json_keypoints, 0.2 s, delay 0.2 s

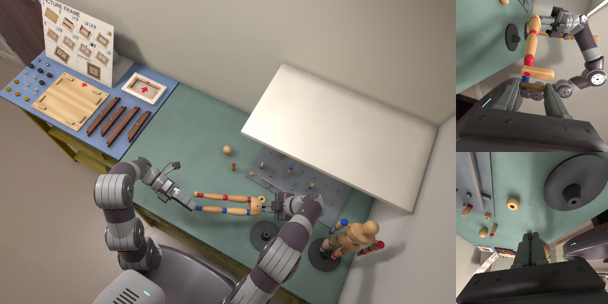R 424 -113 123, -10 61 -78, -89 -42 -21, 7. L 284 111 188, -7 -96 -26, -8 -25 96, 50. Base. Camera 57 -154 1284, 39 21 -90, 49 -87 0
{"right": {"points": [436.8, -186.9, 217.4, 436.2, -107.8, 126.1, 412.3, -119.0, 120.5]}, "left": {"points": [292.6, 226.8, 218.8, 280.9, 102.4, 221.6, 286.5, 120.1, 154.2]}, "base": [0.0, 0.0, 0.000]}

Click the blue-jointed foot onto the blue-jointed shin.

{"right": {"points": [438.1, -188.6, 218.0, 434.5, -111.0, 125.9, 416.6, -119.5, 121.7]}, "left": {"points": [292.3, 228.8, 220.1, 280.1, 102.2, 230.1, 286.3, 124.8, 146.4]}, "base": [0.0, 0.1, 0.000]}
